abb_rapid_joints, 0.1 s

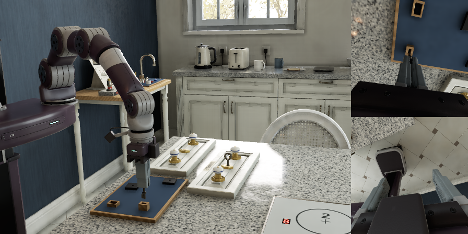R joints 30 -4 10 127 0 46 -30, 289 -320 285, 0 0 -100, 0 -100 0, 94. L joints -20 45 33 52 0 50 32, 533 16 94, 0 1 -100, -20 98 1, 4. Torso joints 786. Base. Camera 1188 -900 551, -50 84 -24, 86 50 -3
T_ROB_R: MoveAbsJ [29.8,-3.9,10.5,127.0,0.0,46.4,-29.8], vmax, fine, tool0;
T_ROB_R: g_MoveTo 94.0;
T_ROB_L: MoveAbsJ [-20.2,45.5,32.7,52.5,-0.4,49.6,31.9], vmax, fine, tool0;
T_ROB_L: g_MoveTo 4.5;
Set_torso [785.6];
Set_base [0.0,0.0,0.0];

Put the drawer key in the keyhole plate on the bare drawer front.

T_ROB_R: MoveAbsJ [29.8,-4.0,10.5,127.1,0.0,46.4,-29.9], vmax, fine, tool0;
T_ROB_L: MoveAbsJ [-19.7,42.1,32.7,54.5,-0.4,51.0,31.4], vmax, fine, tool0;
T_ROB_L: g_MoveTo 0.0;
Set_base [0.2,0.1,0.0];
